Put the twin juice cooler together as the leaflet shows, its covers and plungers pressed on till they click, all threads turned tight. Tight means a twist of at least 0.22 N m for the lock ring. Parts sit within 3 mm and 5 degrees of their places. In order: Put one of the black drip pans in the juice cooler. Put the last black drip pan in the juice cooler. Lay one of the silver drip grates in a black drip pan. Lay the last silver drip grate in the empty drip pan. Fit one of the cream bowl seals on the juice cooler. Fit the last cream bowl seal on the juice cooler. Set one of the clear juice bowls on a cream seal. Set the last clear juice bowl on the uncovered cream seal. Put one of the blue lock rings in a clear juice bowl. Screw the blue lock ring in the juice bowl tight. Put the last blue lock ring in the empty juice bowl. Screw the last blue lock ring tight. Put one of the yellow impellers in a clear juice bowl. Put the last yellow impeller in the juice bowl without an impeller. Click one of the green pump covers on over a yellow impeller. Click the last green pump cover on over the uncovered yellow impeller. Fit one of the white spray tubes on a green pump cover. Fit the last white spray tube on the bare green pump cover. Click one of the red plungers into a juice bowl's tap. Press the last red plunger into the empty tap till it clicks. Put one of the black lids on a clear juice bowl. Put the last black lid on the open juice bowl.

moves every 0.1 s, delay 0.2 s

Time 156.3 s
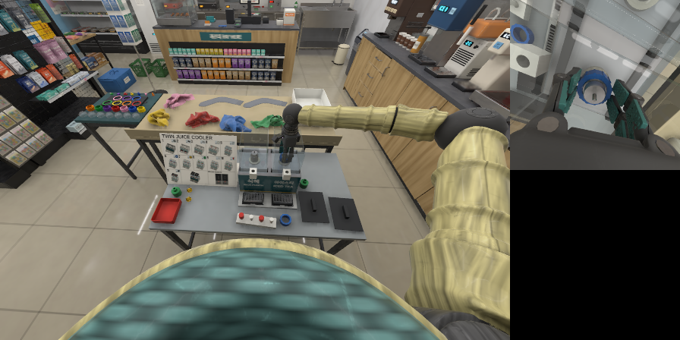C550 R538652406500600500500500600056e634566339 E501550

R499501500500552500500
R499501500500552500500
R499501499500551500500
R499501499500549500500
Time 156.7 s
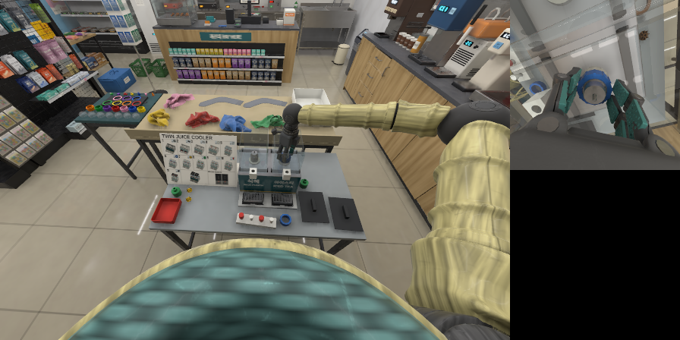C550 R538652407500600500571500571056e633561340 E501550

R499501499500549500500e511547495
R499501499500550500500
R500501499500555500500
R499501499500553500500
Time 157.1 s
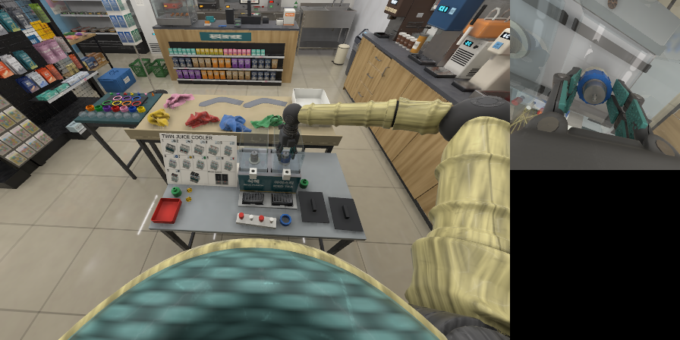C550 R539652407500600500600500507056e634563340 E501550

R499501499500550500500
R499501499500550500500
R499501499500550500500
R499501499500550500500
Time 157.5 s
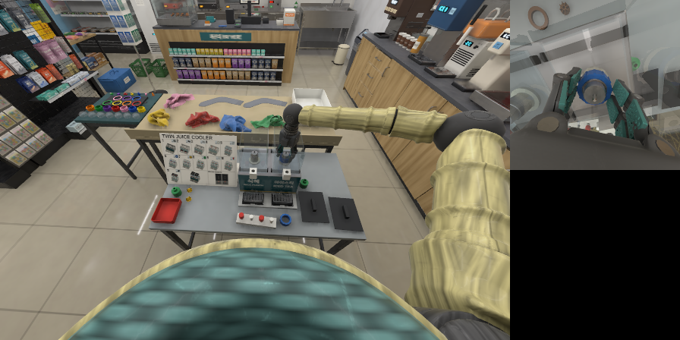C550 R539653407501600500575500434056e635567339 E501550

R498501499500550500500
R498501499500550500500
R498500499500540500500
R498500499500520500500
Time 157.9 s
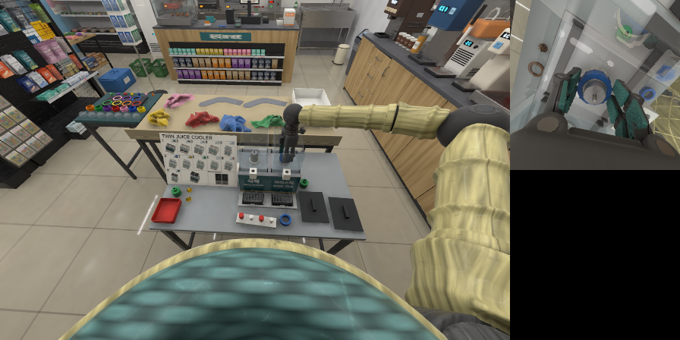C550 R539653406500600500508500400056e634563340 E501550

hold
hold
R498500500500500500510
R498500500500500500508
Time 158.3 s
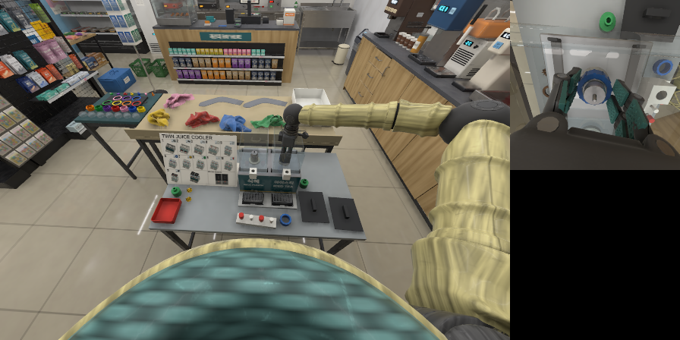C550 R539653406500600500472500404056e633561339 E501550

hold
hold
R500501500500497500500
R501501500500481500500
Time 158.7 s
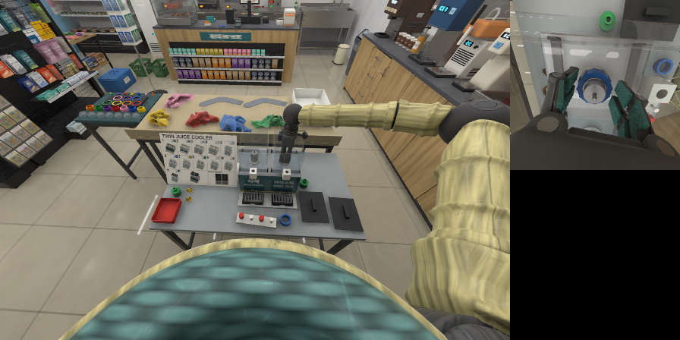C550 R539653406500600500472500404064e633561340 E501550

R500500500500462500500e500502500
R499500500500452500500
R500501500500450500500e502503499
R499500501500451500500
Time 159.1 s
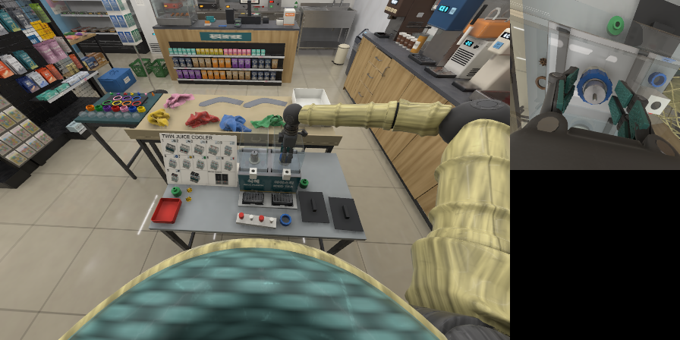C550 R539652406500600500501500400064e633561340 E501550

R499501501500451500500e499503501
R499501500500450500500
R499501500500450500500e500502500
R499500500500450500500e499504501
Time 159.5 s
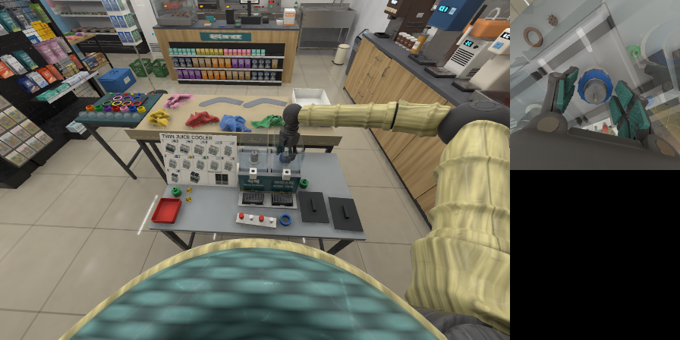C550 R539653407500600500569500427064e633562340 E501550

R499501500499450500500e501505500
R499500500500449500500
R499500500500448500500e500501500
R498500499500448500500
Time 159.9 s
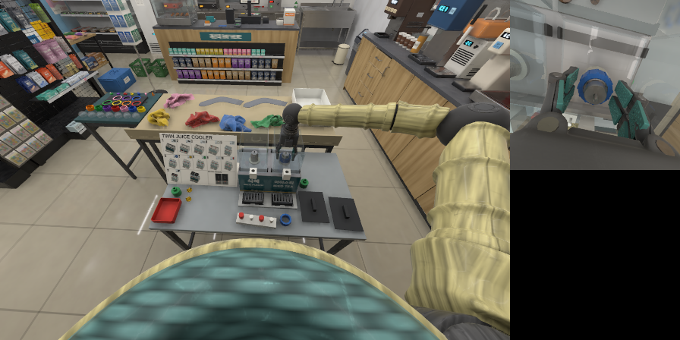C550 R538653407500600500600500495064e633563340 E501550

R499501499500448500500e500501500
R499500500500448500500e502503499
R499501499500449500500
R499500499500449500500e500501500
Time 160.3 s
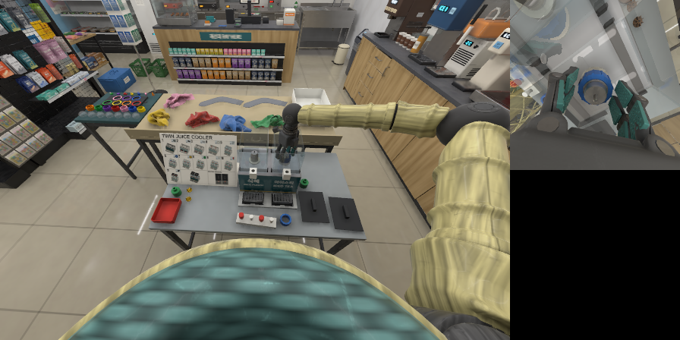C550 R538652406500600500574500567064e633563340 E501550

R499500499500448500500
R500501499499448500500e500502500
R500500499500449500500e502504499
R500501499500450500500
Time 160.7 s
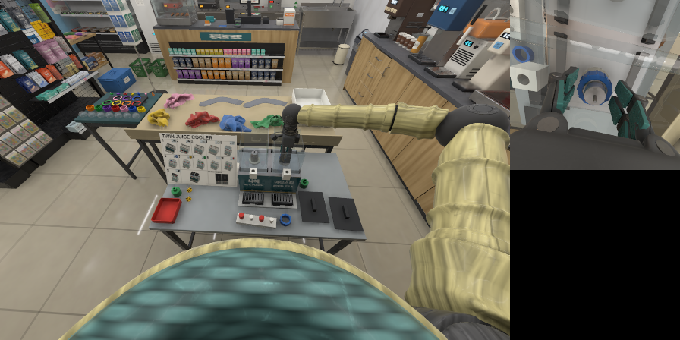C550 R538652406500600500505500600064e633564340 E501550

R500501499500450500500e500500500
R500501499500450500500e500503500
R500500500500457500500
R500501500500476500500
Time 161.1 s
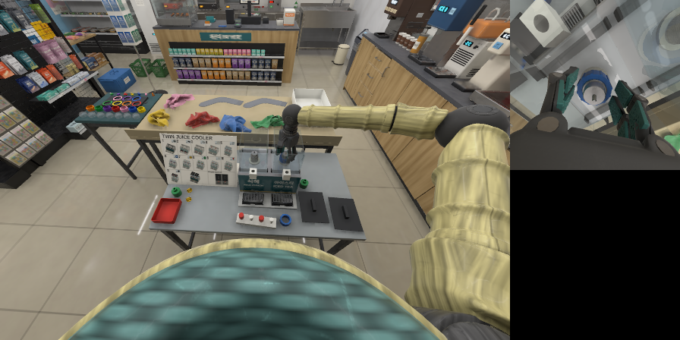C550 R538653406500600500434500575064e633565340 E501550

R500501499
R500500499500499500500
R500500500500500500482
hold
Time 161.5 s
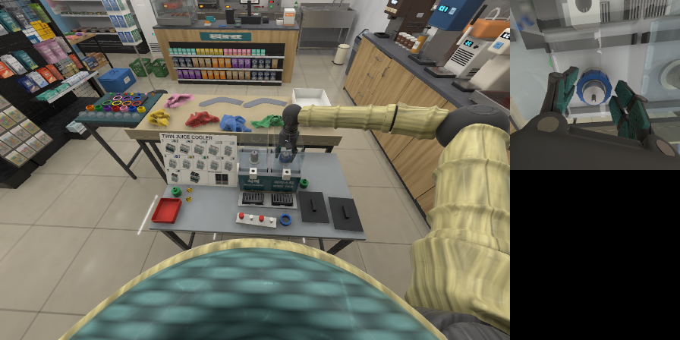C550 R538653406500600500410500543064e634564340 E501550

hold
hold
R499501500500506500500e502504499
R499501500500525500500
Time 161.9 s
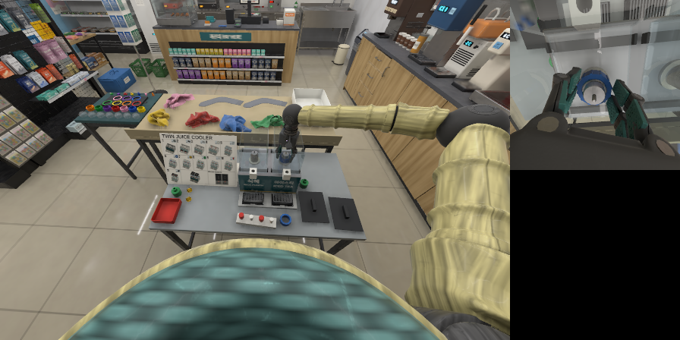C550 R538653406500600500410500543056e634564340 E501550

R499501500500542500500e500500500
R499501501500549500500
R499501501500550500500e500501500
R499501500500550500500
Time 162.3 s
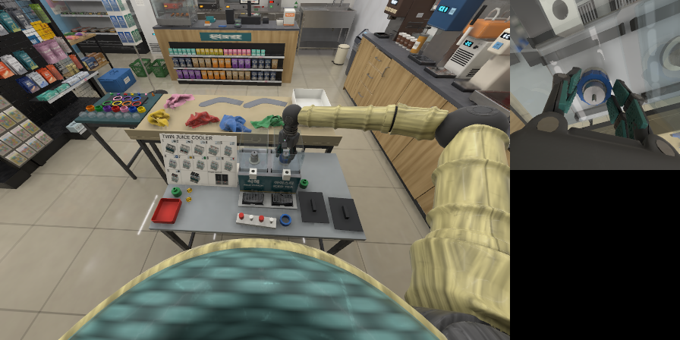C550 R538653406500600500430500571056e634565340 E501550

R499501500500551500500e500500500
R500501500500552500500e500501500
R500501500500552500500e500500500
R500501500500552500500e500499500
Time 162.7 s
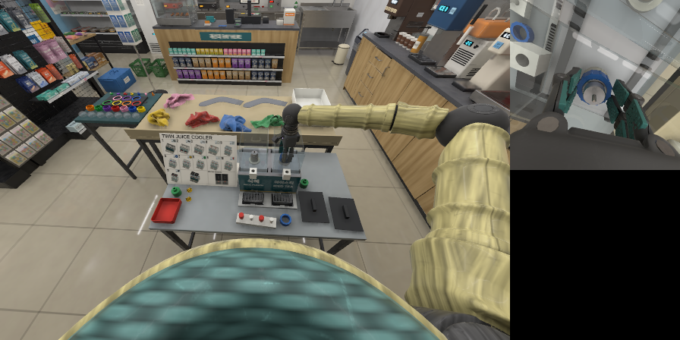C550 R538653406500600500498500600056e633564340 E501550

R500501499500552499500e500499500
R500501499500552499500
R499501499500552500500e500499500
R499501499500552500500
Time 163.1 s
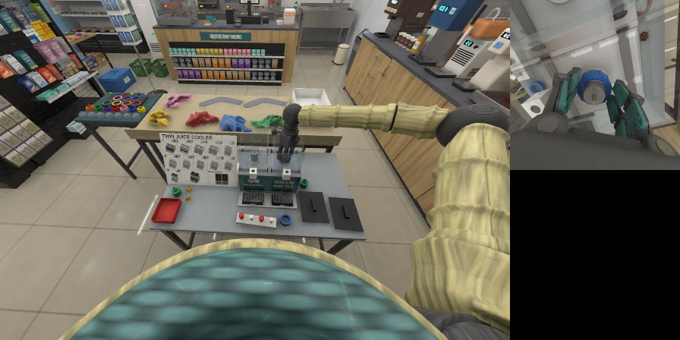C550 R538653407500600500570500572056e633564340 E501550

R499501499500552500500e500500500
R499501499500551499500
R499501499500550499500e500499500
R499501499500550500500
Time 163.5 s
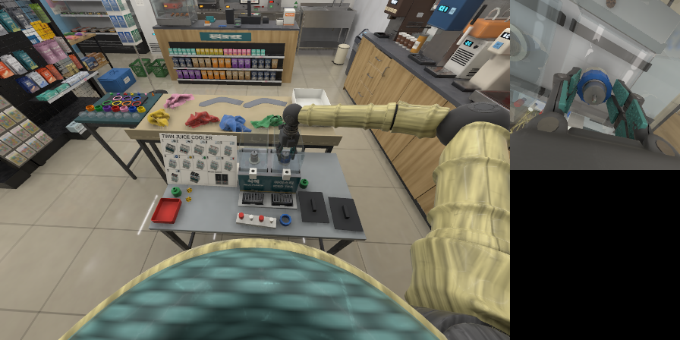C550 R539653407500600500600500501056e633563340 E501550

R499501499500550500500e500500500
R498501499500549500500
R499501499499549500500e500499500
R499501499499549500500e500500500
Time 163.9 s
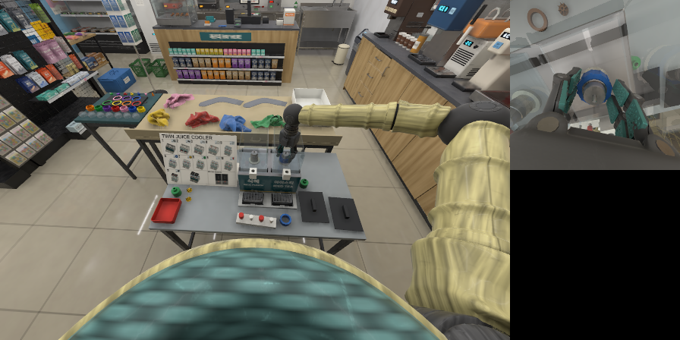C550 R539653407500600500573500432056e633562340 E501550

R498501499500550500500e500500500
R498501499500550500500e500500500
R498501499499538500500
R498501499500518500500
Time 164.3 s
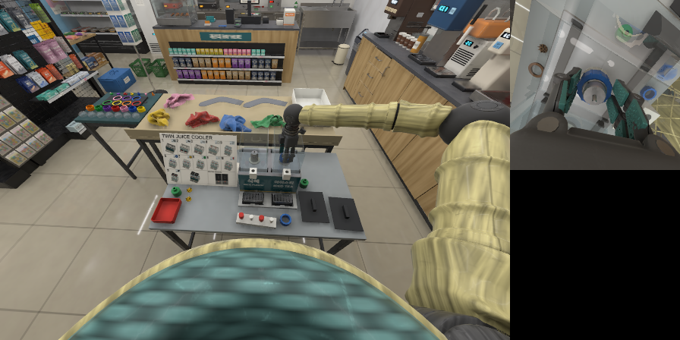C550 R539653406500600500507500400055e633562339 E501550

hold
hold
R498501500500500500510
R498501500499500500508
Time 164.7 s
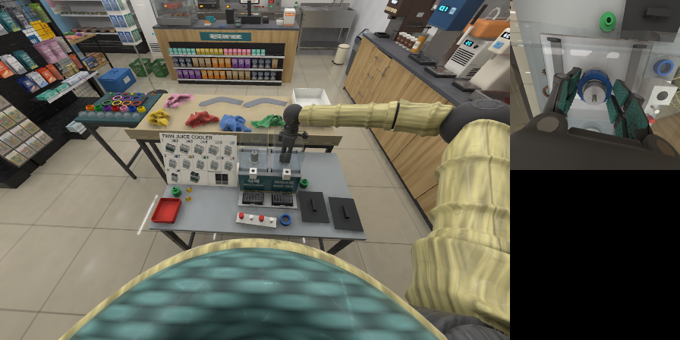C550 R539653406500600500472500404055e633561340 E501550

hold
R500500500500499500500
R501500500501496500500
R500500500500479500500e502503499
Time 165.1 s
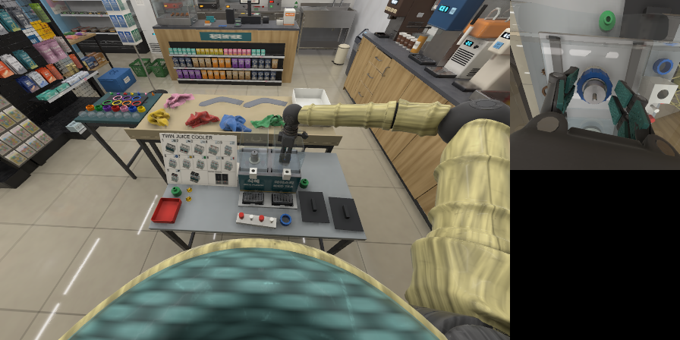C550 R539653406500600499472499404064e633561340 E501550

R499500500500460500500
R499501501500452500500e502503499
R500501501500451500500
R500501500500451500500e500502500
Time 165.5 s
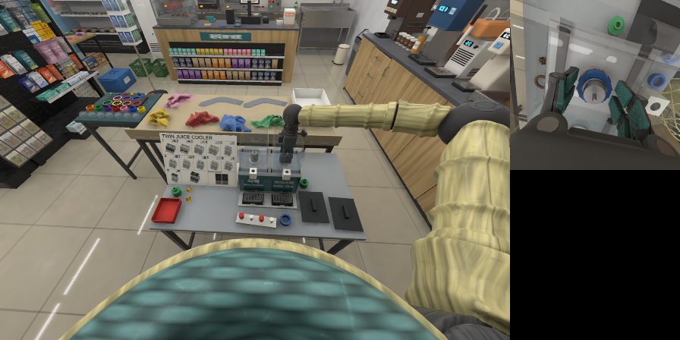C550 R539653406500600500503500400064e633561340 E501550

R499500500500450500500e500502500
R499501500499450500500e499503501
R499500500499451500500e499502501
R498501500500451500500
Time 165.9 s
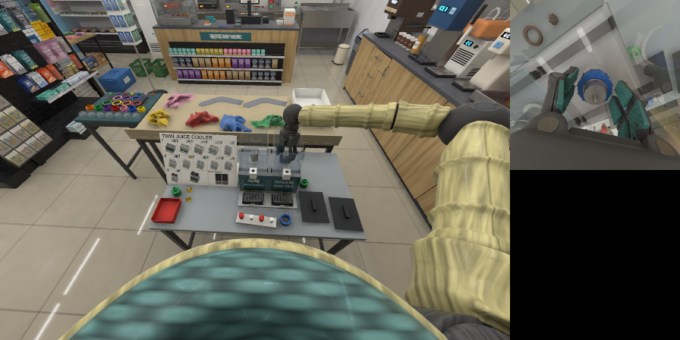C550 R539653406500600500570500429064e633562340 E501550

R498500500500449501500e500501500
R499500500500448500500e502504499
R500501500500448500500
R499500500500448500500e500500500
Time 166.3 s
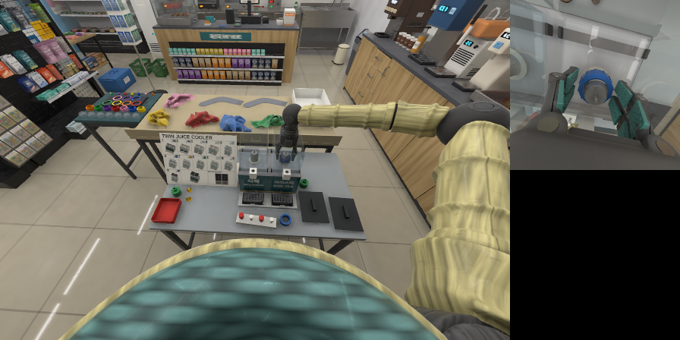C550 R538653407500600500600500497064e633563340 E501550

R498500499500448500500e500502500
R499501499500448500500e500502500
R499500500500449500500e502502499
R499500499500449500500
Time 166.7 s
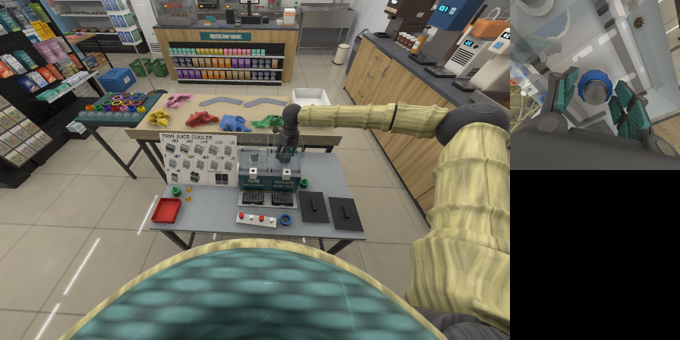C550 R538653406501600500573500569064e633564340 E501550

R500501499500448500500e500501500
R500502499500448500500
R500501499500449500500e500502500
R500500499500450500500e500503500
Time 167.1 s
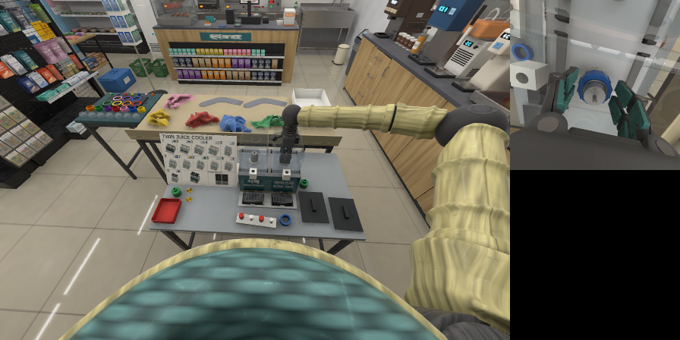C550 R538653406501600500503500600064e633564340 E501550

R500500499499450500500
R500500499499450500500e500501500
R499500499500458501500
R500501499500478500500
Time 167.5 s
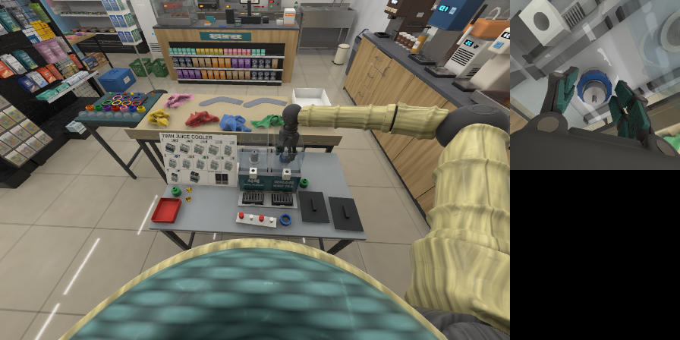C550 R538652406501600499426501567064e633564340 E501550

R500501500500494500500
hold
R500500500500500500482
hold
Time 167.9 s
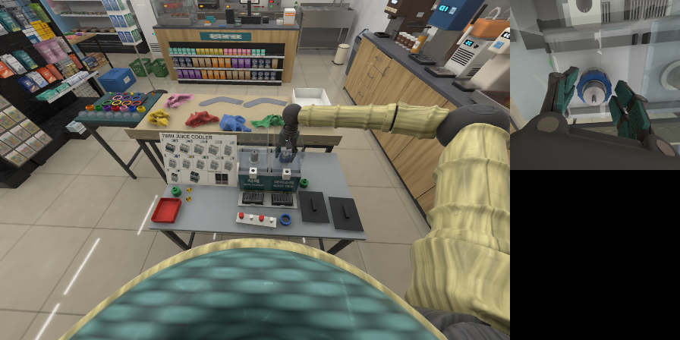C550 R538652406500600500410500543064e633564340 E501550

hold
hold
R498501500500508500500e502503499
R498501500500528500500
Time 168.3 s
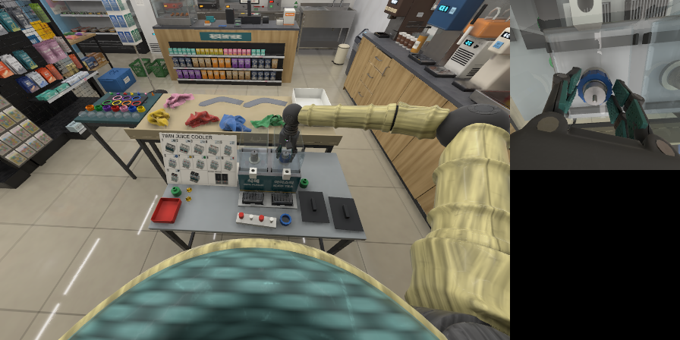C550 R538652406501600499410501543056e633564340 E501550

R498501500500544500500e500499500
R498501501501549500500e500502500
R498501501501549500500
R499501501500550500500e499501501
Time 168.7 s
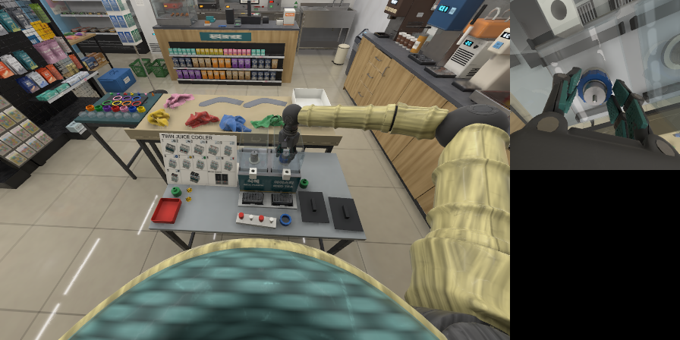C550 R538653406500600499431501572056e633564340 E501550

R499501501500552500500
R499501501501553500500e500499500
R499501501500552500500e500501500
R499501500500552500500e500500500
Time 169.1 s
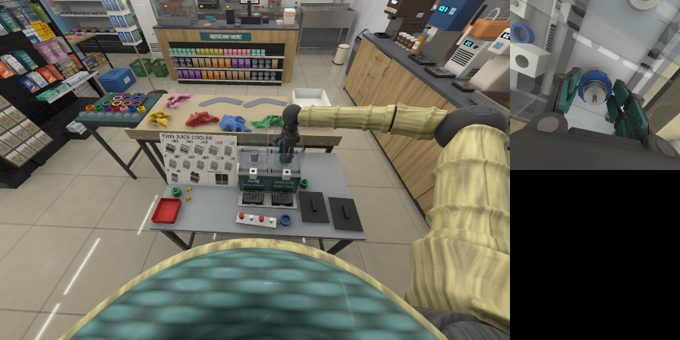C550 R538653406500600499500501600056e633564340 E501550

R500501500501552499500e500499500
R500501500500552499500
R500501500500552499500e500500500
R500501500500552499500
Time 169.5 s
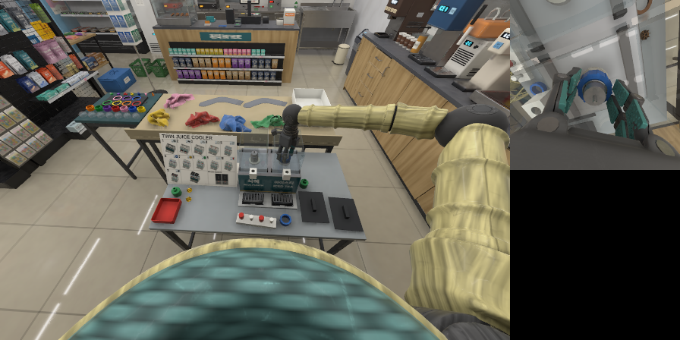C550 R538653406500600499571500570056e633564340 E501550

R500501499500552499500e500499500
R500501499500551499500
R500501499500550499500e500499500
R499501499500550499500
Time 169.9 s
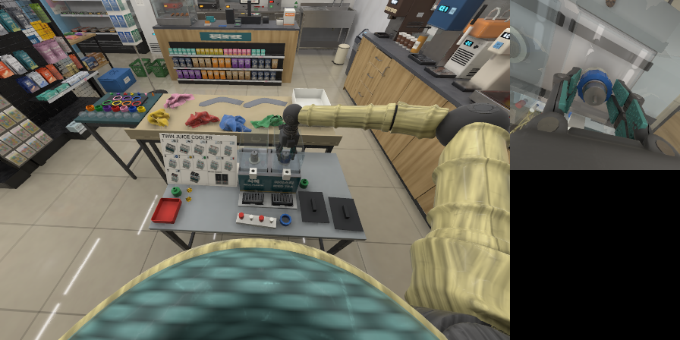C550 R538653407500600500600500499056e633564340 E501550

R499501498500550499500e500499500
R499501498499549499500
R499501498499549500500e500500500
R499500498499550500500
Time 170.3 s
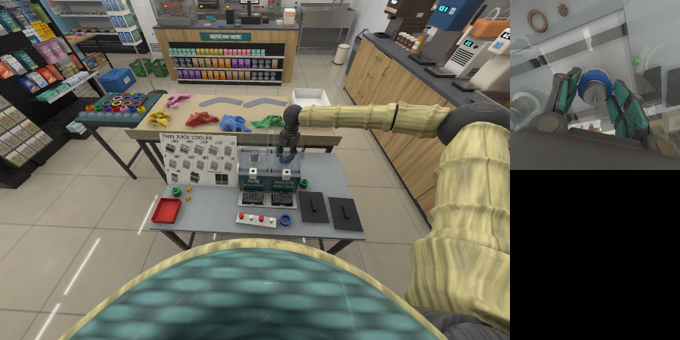C550 R539654407500600501572501430056e633563340 E501550

R499500498499550500500e500500500
R498500498499549500500
R498500498499536500500e500500500
R498500499499517500500
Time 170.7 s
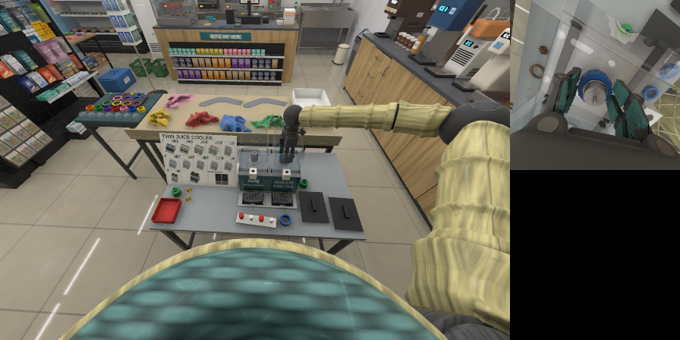C550 R539654406500600501505501400056e633562339 E501550

hold
hold
R498500499499499500510
R498500499499499500508
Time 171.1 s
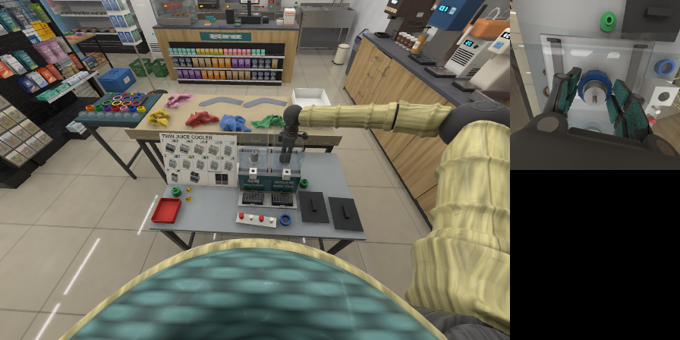C550 R539653406500600501471501404056e633562339 E501550

hold
hold
R500501500500495500500
R500501500500477500500e500501500
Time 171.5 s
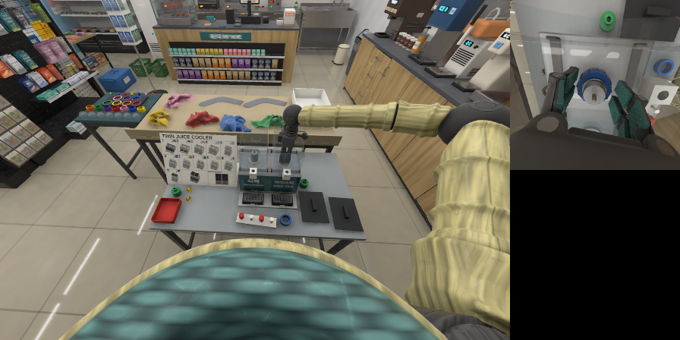C550 R539653406500600500472500404064e633562340 E501550

R500500501500459500500e502503499
R500500501500452500500
R499501501499451500500e500500500
R499501500499450500500e500502500
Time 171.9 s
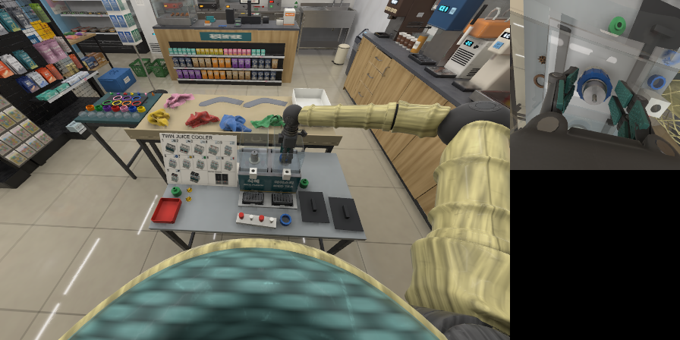C550 R539653406500600500505500400064e633562340 E501550

R499501500500450500500e500502500
R499500500500451500500e502502499
R499500500500451500500
R499500501500450500500e500500500
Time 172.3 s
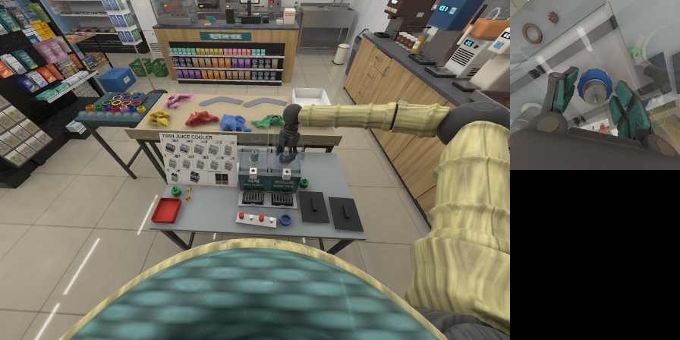C550 R539653406500600500572500430064e633562340 E501550

R499501500500449500500e500502500
R499501500500449500500e502503499
R499500500500448500500
R499501499500448500500e500501500
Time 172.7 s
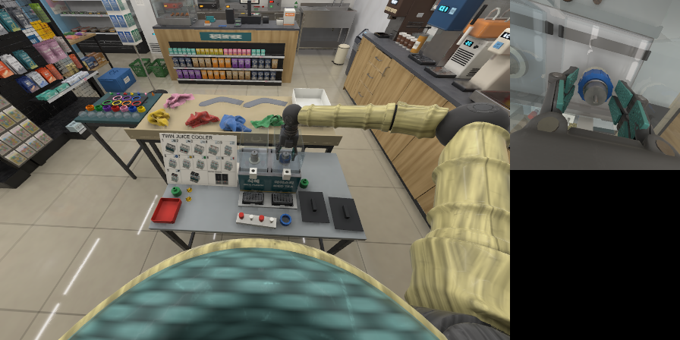C550 R539653407501600500600499499064e633563340 E501550

R498501499500448500500e500503500
R499500499500448500500e500502500
R499499500500448500500e500501500
R499501499499449500500e502502499
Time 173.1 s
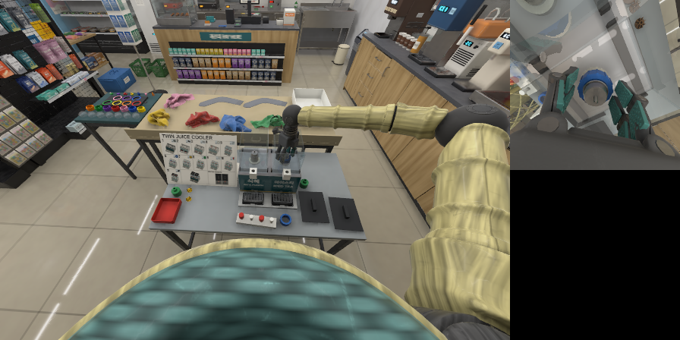C550 R538654406500600500571500570064e633564340 E501550

R499501499499449500500
R500501499500448500500e500501500
R500501499500448500500
R500500499500450500500e503502498
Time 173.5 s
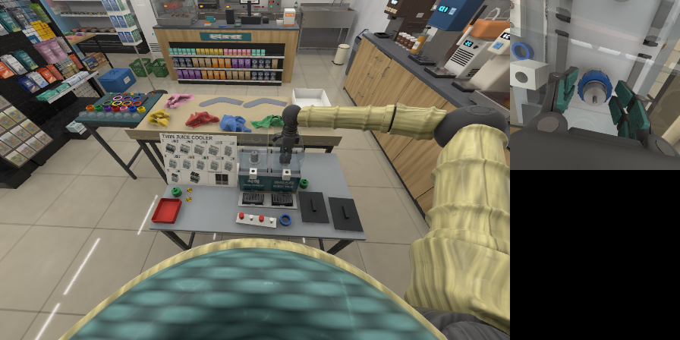C550 R538654406500600499501501600064e633564340 E501550

R500500500500451501500
R500501499500451500500e503502498
R500501499500460500500
R500501499500479500500
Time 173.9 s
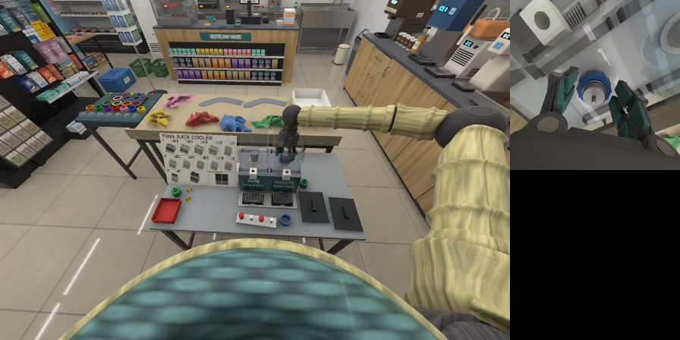C550 R538654406500600500431500573064e633565340 E501550

hold
hold
R500500500500501500482
hold
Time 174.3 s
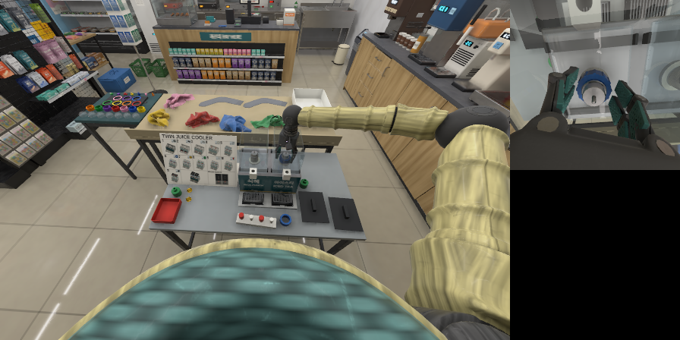C550 R538654406500600500409500543064e634565339 E501550

hold
R499501500
R499501500500509500500
R499501500500529500500e500501500
